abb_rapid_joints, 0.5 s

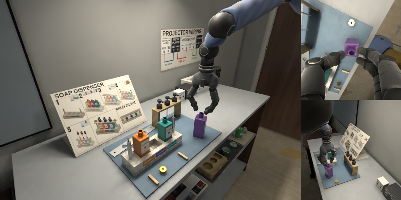R joints 125 21 -112 122 -66 23 -18, 593 -1 987, 0 0 -100, -88 -47 0, 28, tips 0 -26 177, 15 24 178, -15 25 178. Torso joints 583. Base. Camera 165 552 1341, 77 -48 -42, -54 -84 -3
MoveAbsJ [125.3,21.0,-111.9,122.5,-65.6,23.0,-17.7], vmax, fine, tool0;
g_MoveTo 27.9;
Set_thumb [0.0,-25.8,176.6];
Set_index [15.2,24.5,177.6];
Set_middle [-15.2,24.8,177.7];
Set_torso [583.5];
Set_base [0.0,0.0,0.0];

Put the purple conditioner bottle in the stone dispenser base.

MoveAbsJ [124.2,20.8,-112.3,122.5,-65.2,21.7,-18.1], vmax, fine, tool0;
g_MoveTo 28.4;
Set_thumb [0.0,-26.1,176.7];
Set_index [15.2,25.3,177.7];
Set_middle [-15.2,24.7,178.0];
Set_base [0.0,0.2,0.0];
